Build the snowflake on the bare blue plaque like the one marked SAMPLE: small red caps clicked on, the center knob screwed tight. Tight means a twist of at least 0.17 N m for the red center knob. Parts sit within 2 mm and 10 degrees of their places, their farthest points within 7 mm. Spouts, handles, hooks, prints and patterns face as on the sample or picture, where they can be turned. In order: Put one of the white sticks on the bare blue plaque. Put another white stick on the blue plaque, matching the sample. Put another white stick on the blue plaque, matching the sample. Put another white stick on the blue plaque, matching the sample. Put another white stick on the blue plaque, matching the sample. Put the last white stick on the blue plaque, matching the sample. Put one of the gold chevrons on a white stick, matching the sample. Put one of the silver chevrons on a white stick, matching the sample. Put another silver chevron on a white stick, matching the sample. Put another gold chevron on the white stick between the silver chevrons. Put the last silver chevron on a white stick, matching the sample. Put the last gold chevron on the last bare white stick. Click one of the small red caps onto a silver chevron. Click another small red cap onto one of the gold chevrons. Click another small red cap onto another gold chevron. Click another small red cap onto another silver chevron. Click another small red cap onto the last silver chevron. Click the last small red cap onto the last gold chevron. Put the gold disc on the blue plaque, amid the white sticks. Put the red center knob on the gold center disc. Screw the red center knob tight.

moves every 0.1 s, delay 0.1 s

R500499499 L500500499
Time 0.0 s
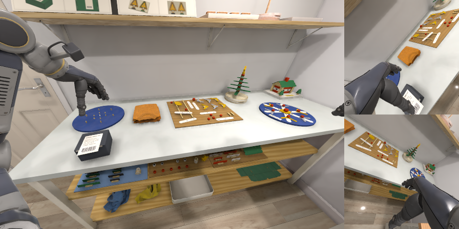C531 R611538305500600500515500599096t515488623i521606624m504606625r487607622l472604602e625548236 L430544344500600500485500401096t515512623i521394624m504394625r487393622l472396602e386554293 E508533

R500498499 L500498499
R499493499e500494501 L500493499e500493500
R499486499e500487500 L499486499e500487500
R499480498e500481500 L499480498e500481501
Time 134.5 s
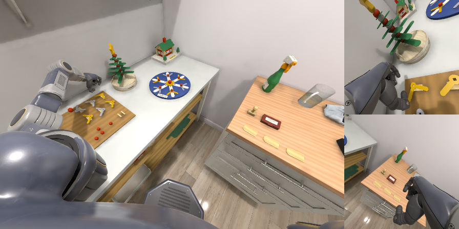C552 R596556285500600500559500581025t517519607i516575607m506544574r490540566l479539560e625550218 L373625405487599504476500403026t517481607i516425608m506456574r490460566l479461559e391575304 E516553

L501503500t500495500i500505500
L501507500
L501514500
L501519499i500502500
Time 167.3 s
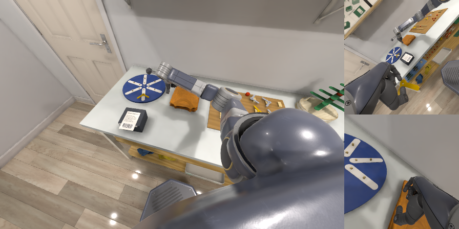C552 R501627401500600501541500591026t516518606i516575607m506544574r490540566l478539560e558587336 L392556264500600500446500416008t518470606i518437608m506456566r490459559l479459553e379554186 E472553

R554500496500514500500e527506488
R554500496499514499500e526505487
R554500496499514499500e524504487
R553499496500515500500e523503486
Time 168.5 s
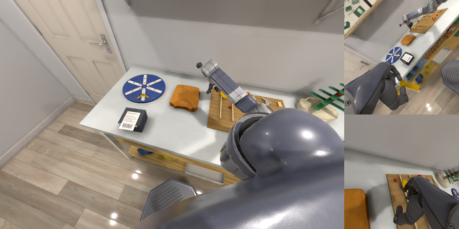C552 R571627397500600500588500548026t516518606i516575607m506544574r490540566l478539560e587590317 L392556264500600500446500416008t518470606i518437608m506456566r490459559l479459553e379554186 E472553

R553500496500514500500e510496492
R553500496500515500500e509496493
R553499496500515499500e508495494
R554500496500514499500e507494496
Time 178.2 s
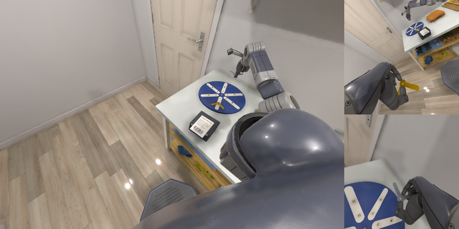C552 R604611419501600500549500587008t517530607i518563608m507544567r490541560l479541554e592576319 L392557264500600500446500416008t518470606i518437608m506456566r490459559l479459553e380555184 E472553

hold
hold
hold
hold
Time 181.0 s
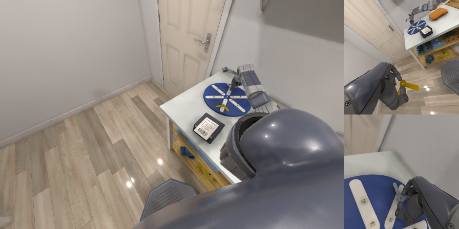C552 R607639418500600500551500586008t517530607i518563608m507544567r490541560l479541554e589587317 L392556265500600500446500416008t518470606i518437608m506456566r490459559l479459553e379554186 E472553

R500506499
R500505499
R500504499
R500503499
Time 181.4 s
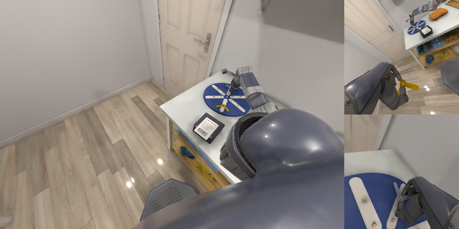C552 R607641418500600500551500586008t517530607i518563608m507544567r490541560l479541554e588588317 L392556265500600500446500416008t518470606i518437608m506456566r490459559l479459553e379554186 E472553

hold
hold
R500499499500497500500
R500498499500494500500
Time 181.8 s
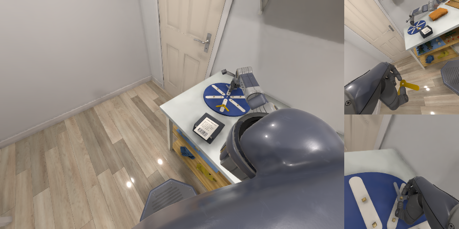C552 R607642418500600500550500587008t517530607i518563608m507544567r490541560l479541554e588588317 L392556265500600500446500416008t518470606i518437608m506456566r490459559l479459553e379554186 E472553

hold
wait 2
Rt500501499i500498499
Rt500500501i500499500
Rt500498500i500502500
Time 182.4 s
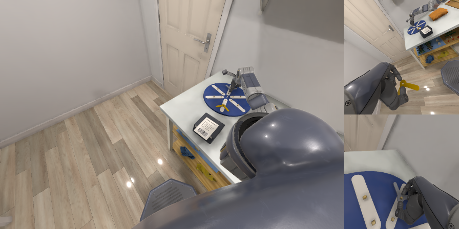C552 R607641418500600500547500588008t517530607i518563608m507544567r490541560l479541554e588588316 L392556265500600500446500416008t518470606i518437608m506456566r490459559l479459553e379554186 E472553

Rt500497500i500503500
Rt499494501i499507500m500500501r500500501l500500501
Rt499490500i499511500m500500504r500500502
Rt499492499m500500506l500500502
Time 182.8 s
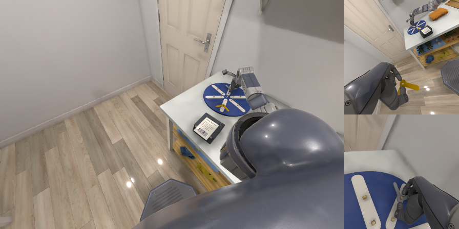C552 R607641418500600500547500588016t517525608i517568608m507544567r490541560l478541554e588588316 L392556265500600500446500416008t518470606i518437608m506456566r490459559l479459553e379554186 E472553

Rr500500502
Rm500500503r500500502l500500502
Rr500500502
Rm500500501r500500502l500500502
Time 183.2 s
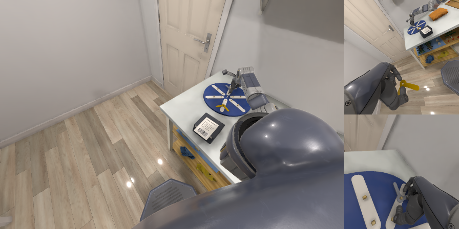C552 R607641418500600500547500588026t516519606i517575608m507543574r490541564l478541558e588588316 L392556265500600500446500416008t518470606i518437608m506456566r490459559l479459553e379554186 E472553

Rr500500502
Rr500500502l500499501
R500497499
R500493499500499500500
R500489499l501499501
R501486498500501500500
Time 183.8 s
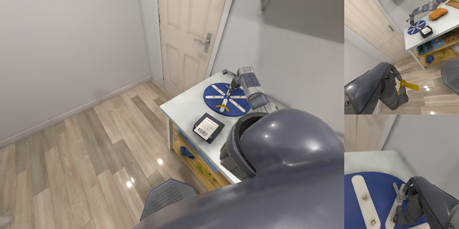C552 R607640418500600500546500589026t516519606i517575608m507544574r490541566l478540558e589588316 L392556265500600500446500416008t518470606i518437608m506456566r490459559l479459553e379554186 E472553

R503483497500503500500
R506482494501507500500
R509483490500511500500
R512486487500514500500
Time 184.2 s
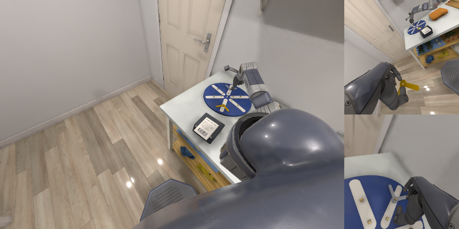C552 R609633417500600500553500585026t516519606i517575608m507544574r490541566l479539559e591586315 L392556265500600500446500416008t518470606i518437608m506456566r490459559l479459553e379554186 E472553

R514489486500516500500e506494496
R514493486500517500500
R515495486500517500500
R514497486500517500500
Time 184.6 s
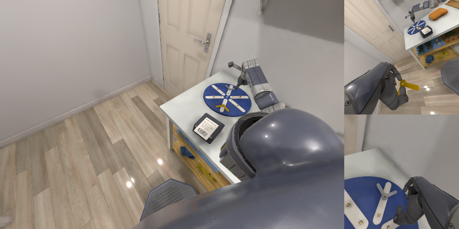C552 R615629411500600500572500570026t516519606i517575608m507544574r490541566l479539559e593585313 L392557265500600500446500416008t518470606i518437608m506456566r490459559l479459553e379555186 E472553

R514497485500517500500
R514497485500517500500
R514497485499517500500
R515497486499517500500
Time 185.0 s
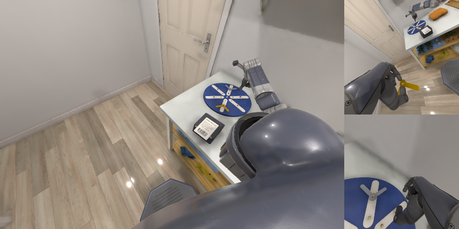C552 R621628405500600501587500549026t516519606i517575608m507544574r490541566l479539559e593585313 L392557265500600500446500416008t518470606i518437608m506456566r490459559l479459553e379555186 E472553

R514497486500516500500
R514497486500516500500e501495503
R514497485500517500500e501494504
R514497485500517500500e500494504
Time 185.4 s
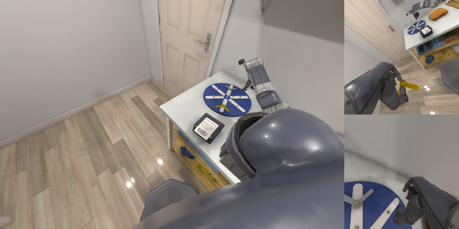C552 R627627399500600500597500526026t516519606i517575608m507544574r490541566l479539559e594583314 L392556265500600500446500416008t518470606i518437608m506456566r490459559l479459553e379555186 E472553

R514496486500517500500
R514496486500517500500
R513496487500515500500
R511496489500512500500
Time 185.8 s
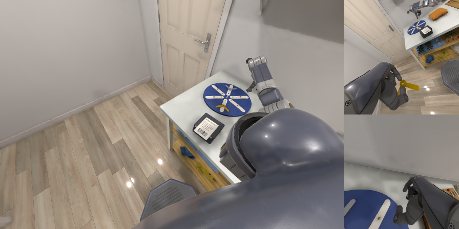C552 R633626393500600500600500500026t516519606i517575608m507544574r490541566l479539559e593581315 L392557265500600500446500416008t518470606i518437608m506456566r490459559l479459553e379555186 E472553

R507497492500508500500
R503498495500505500500
R501499498
hold
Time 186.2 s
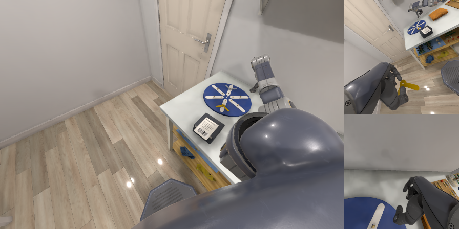C552 R636625391500600501599500489026t516519606i517575608m507544574r490541566l479539559e593580316 L392557265500600500446500416008t518470606i518437608m506456566r490459559l479459553e379555186 E472553

hold
hold
B497499496
B487498483
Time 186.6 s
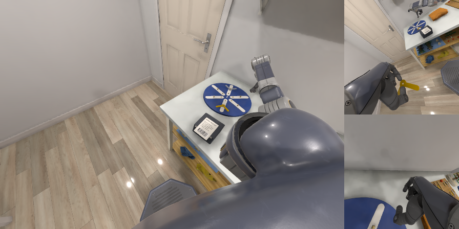C552 R636625391500600500599500489026t516519606i517575608m507544574r490541566l479539559e593580316 L392557265500600500446500416008t518470606i518437608m506456566r490459559l479459553e379555186 E472553

B473497465
B461495449
B453494440
B451494437
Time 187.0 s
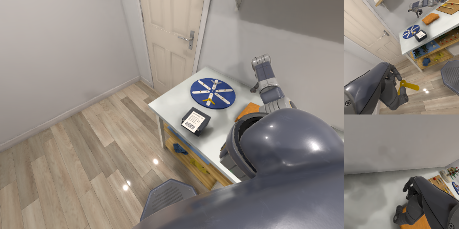C552 R637625390500600500599500489026t516519606i517575608m507544574r490541566l479539559e594580315 L392556264500600500446500416008t518470606i518437608m506456566r490459559l479459553e380555185 E472553

B455495441
B464496452
B476497467
B489498484
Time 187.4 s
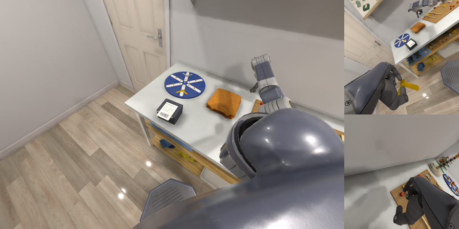C552 R635625392499600501599501489026t516519606i517575608m507544574r490541566l479539559e592580317 L391556265500600500447500416008t518470606i518437608m506456566r490459559l479459553e378555187 E472553

B495495489
B491486477
B481474459
B474466445
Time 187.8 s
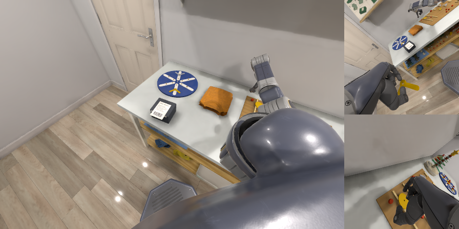C552 R637624391501600500599499489026t516519606i517575608m507544574r490541566l479539559e597580315 L392558265501600500446501416008t518470606i518437608m506456566r490459559l479459553e383555185 E472553

B470462438
R505501497500500501500 B469462438
B473466444
B480474456
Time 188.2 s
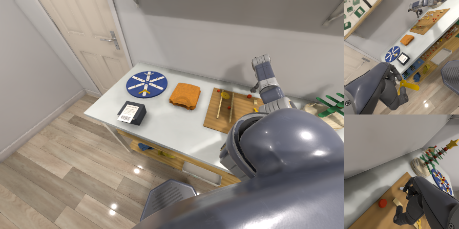C552 R635626391499600500599501489026t516519606i517575608m507544574r490541566l479539559e591580316 L391556264499600500446500416008t518470606i518437608m506456566r490459559l479459553e377555186 E472553

B488484473
B496494490
hold
hold
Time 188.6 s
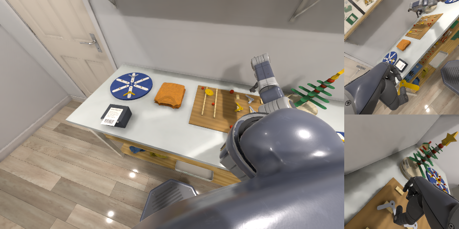C552 R635625391500600500599500490026t516519606i517575608m507544574r490541566l479539559e592580316 L391557264500600500447500415008t518470606i518437608m506456566r490459559l479459553e378555186 E472553

hold
hold
hold
hold
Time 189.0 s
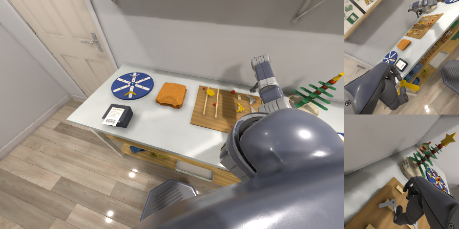C552 R636625391500600500599500489026t516519606i517575608m507544574r490541566l479539559e593580316 L392556265500600500446500416008t518470606i518437608m506456566r490459559l479459553e379555186 E472553

hold
hold
R499502498t500505500i500495499
R500507498
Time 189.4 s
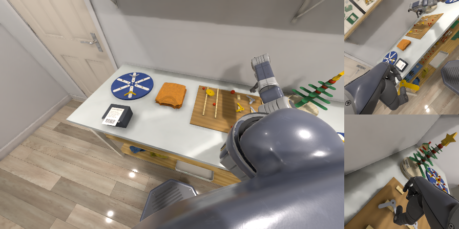C552 R636626391500600500599500489024t516519606i517574608m507544574r490541566l479539559e593580316 L392557265500600500446500416008t518470606i518437608m506456566r490459559l479459553e379555186 E472553

R501514497i500496500
R501519497
R501522496500501500500t501501500
R500521497
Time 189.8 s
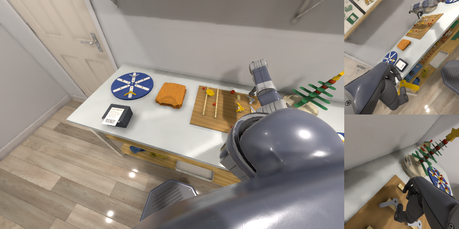C552 R636634390500600500599500489018t516524606i517570608m507544574r490541566l479539559e592584316 L392557265500600500446500416008t518470606i518437608m506456566r490459559l479459553e379555186 E472553

R500517498t500499500i500497499
R500513498i500499500
R500508498t500501500
R500504499t500501500i500501500
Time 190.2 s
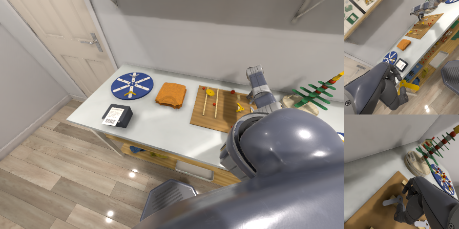C552 R636640389500600500599500489018t517523606i517569608m507544574r490541566l479539559e590586315 L392557265500600500446500416008t518470606i518437608m506456566r490459559l479459553e379555186 E472553

R500501499
hold
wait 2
Rt501504500i501496500
Rt501505500
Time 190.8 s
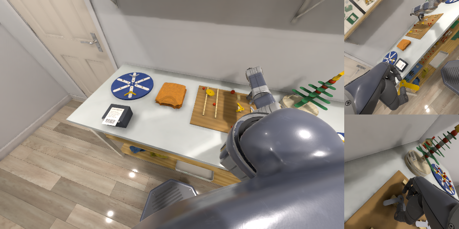C552 R636641390500600500599500489016t517525606i517569607m507544574r490541566l479539559e590586316 L392557265500600500446500416008t518470606i518437608m506456566r490459559l479459553e379555186 E472553

Ri500495500
Ri500495500
Rt500501500i500495500
Rt500502500i501495500
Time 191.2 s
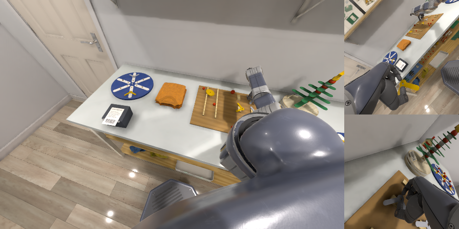C552 R636641390500600500599500489008t518530606i518562608m507544574r490541566l479539559e590586316 L392557265500600500446500416008t518470606i518437608m506456566r490459559l479459553e379555186 E472553

Rt500503500i501495500
Rt500504500i501495500
Ri500501500
Rt500503500
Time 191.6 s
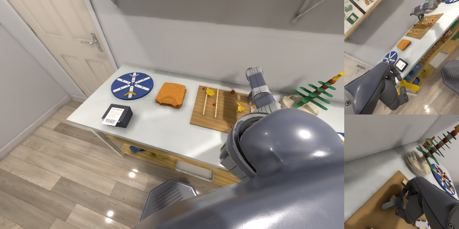C552 R636640390500600500599500489002t518533606i519558608m507544574r490541566l479539559e590586316 L392557265500600500446500416008t518470606i518437608m506456566r490459559l479459553e379555186 E472553

Rt500503500
Rt500503500
Rt500503500
Rt500503500
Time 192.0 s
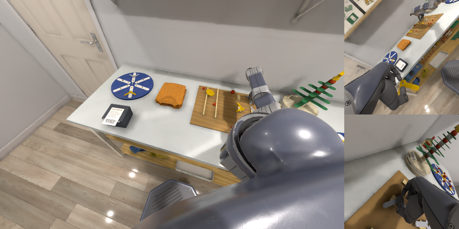C552 R636640390500600500599500489000t518537606i518560608m507544574r490541566l479539559e590586316 L392557265500600500446500416008t518470606i518437608m506456566r490459559l479459553e379555186 E472553

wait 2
Rt500501500
Rt500502500
Rt500503500
Rt500503500
Rt500498500i500499500
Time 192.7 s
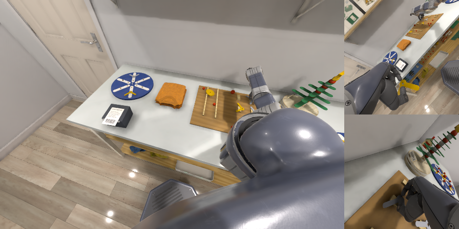C552 R636640390500600500599500489000t518541606i518560608m507544574r490541566l479539559e590586316 L392557265500600500446500416008t518470606i518437608m506456566r490459559l479459553e379555186 E472553

Rt500500499i500496499m500500499r500500499l500500499
Rt500501499m500500497r500500497l500500497
Ri500497499m500500497
Rm500500497r500500497l501501497
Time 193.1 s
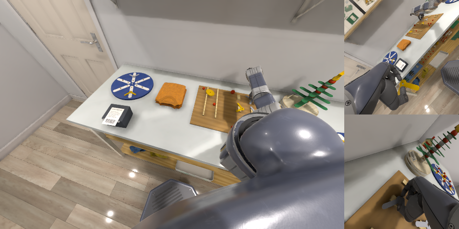C552 R636641390500600500599500489000t518542605i519557607m507544572r490541564l478539557e590586316 L392557265500600500446500416008t518470606i518437608m506456566r490459559l479459553e379555186 E472553

Rt500501501i500496501m499500503r500500503l500500503
Rt500501501
Ri501496501
Ri500498499
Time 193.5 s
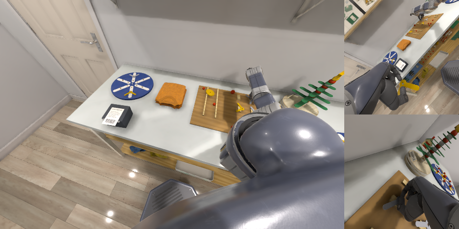C552 R636640390500600500599500489000t518542606i519555609m506543573r490541566l478539559e590586316 L392557265500600500446500416008t518470606i518437608m506456566r490459559l479459553e379555186 E472553

Rt500503498i500496497m500500498r500500497l501500498
Ri500496497m501500497
hold
Rt500497500i500503499r499500500
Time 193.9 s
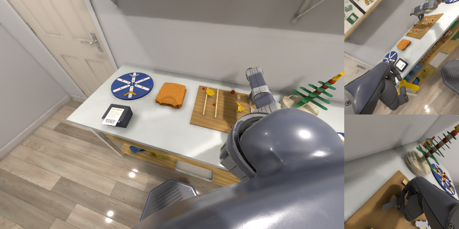C552 R636641390500600500599500489000t517542606i519554608m507543571r490541564l479539558e590586316 L392557265500600500446500416008t518470606i518437608m506456566r490459559l479459553e379555186 E472553

Rt499487502i498513500m500500502r500500502l500500501
Rt498479501i497520500l500500502
Rt498479500i498517500m499500502r500500502
Rt499484500i499509500m499500502
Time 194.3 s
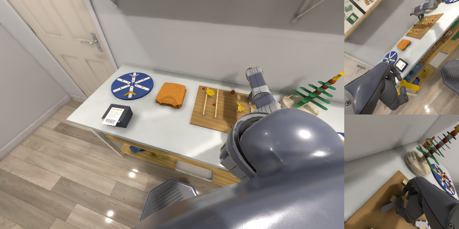C552 R636640390500600500599500489014t516527607i517570608m507543573r490541565l479539559e590586316 L392557265500600500446500416008t518470606i518437608m506456566r490459559l479459553e379555186 E472553

Rt501489499
hold
hold
Rt501498499
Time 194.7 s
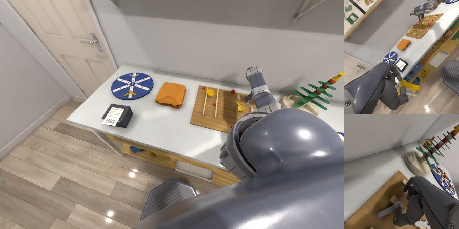C552 R636640390500600500599500489029t517515607i516575608m506543574r490540566l479539560e590586316 L392557265500600500446500416008t518470606i518437608m506456566r490459559l479459553e379555186 E472553

Rt501499498
R500499499t501500498
R500497499t501501498
R501494499t500501499
R501491499t499502500
R500488499
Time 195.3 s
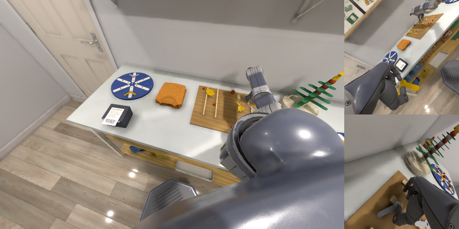C552 R636639389500600500599500489027t518517606i516575608m506543574r490540566l479539560e591586315 L392557265500600500446500416008t518470606i518437608m506456566r490459559l479459553e379555186 E472553

R500486499
R500485499
R500486499
R499489499
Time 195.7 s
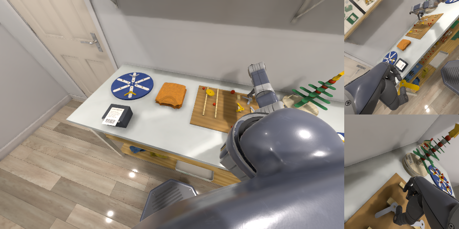C552 R636633389500600500599500489026t517518607i516575608m506543574r490540566l479539560e592584315 L392557265500600500446500416008t518470606i518437608m506456566r490459559l479459553e379555186 E472553

R500492499
R500495499
hold
hold
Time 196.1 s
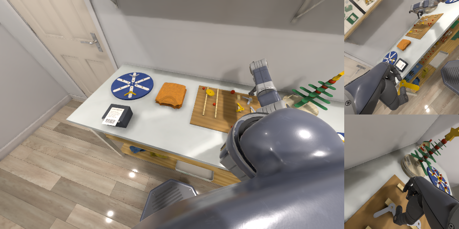C552 R636631390500600500599500489026t517518607i516575608m506543574r490540566l479539560e592583315 L392557265500600500446500416008t518470606i518437608m506456566r490459559l479459553e379555186 E472553

hold
R499499498500502499500t501508500i501492500
R497500497499504498500t500506500i500499500
R494500496498508496500t500503499i500497499m500500497r500500498l500500498
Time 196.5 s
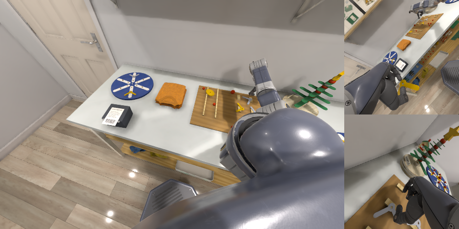C552 R636631389501600499599499486018t517524607i517571608m506543574r490540566l479539560e592583316 L392557265500600500446500416008t518470606i518437608m506456566r490459559l479459553e379555186 E472553

R491500495498512495500t500502500i500495500m501500500r500499500l501500500e493496510
R489500494498515493500t501506500i501495500m500500501l500500501
R488500493498516492500t500502500i500495500r500500501l500500501
R488501493498517492500t500502500i500497500
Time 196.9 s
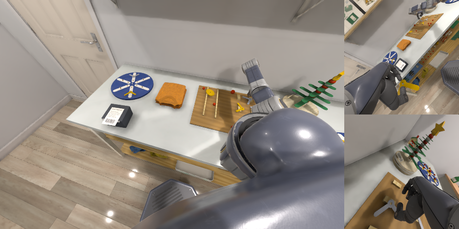C552 R632631387510599495593488466012t517528607i517566608m506543574r490540566l479539560e588582321 L392556265500600500446500416008t518470606i518437608m506456566r490459559l479459553e379554186 E472553

R488502492498517492500t500501500
R489503493499516493500t500502500
R491504494500513494500t500500499i500497499m500500499r500500499l500500499
R493504495500509495500t500501500i500499500m500501500r500501500l501500500
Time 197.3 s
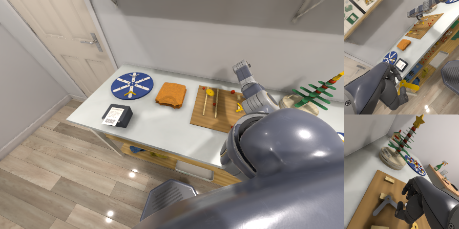C552 R627632384519598490581478445010t517529606i518564608m506543574r490540566l478539559e581582327 L392556265500600500446500416008t518470606i518437608m506456566r490459559l479459553e379554186 E472553

R496503496499506497500t500501499i500498499m500500499r500500499l501500500
R498502497t501501500i500501500m500500501r500500501
hold
Rt500500501
